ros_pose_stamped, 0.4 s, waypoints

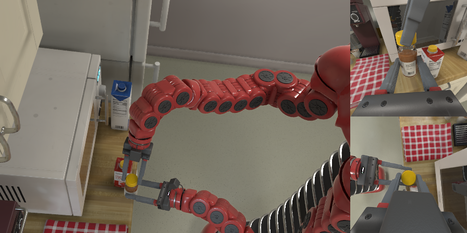R 659 40 202, 6 40 -91, 99 -15 0, 38. L 656 43 134, 94 -22 -26, -23 -97 0, 42. Camera 645 564 1280, -8 -58 -81, -99 -5 14
right_pose: {position: {x: 0.6594, y: 0.0403, z: 0.2021}, orientation: {x: -0.743, y: -0.636, z: -0.157, w: 0.136}}
right_gripper: {position: 0.0380}
left_pose: {position: {x: 0.6558, y: 0.0428, z: 0.1336}, orientation: {x: 0.789, y: -0.090, z: 0.604, w: 0.070}}
left_gripper: {position: 0.0419}

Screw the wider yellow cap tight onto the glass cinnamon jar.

right_pose: {position: {x: 0.6594, y: 0.0403, z: 0.2001}, orientation: {x: -0.745, y: -0.634, z: -0.157, w: 0.135}}
right_gripper: {position: 0.0000}
left_pose: {position: {x: 0.6560, y: 0.0437, z: 0.1340}, orientation: {x: 0.787, y: -0.088, z: 0.606, w: 0.069}}
left_gripper: {position: 0.0321}
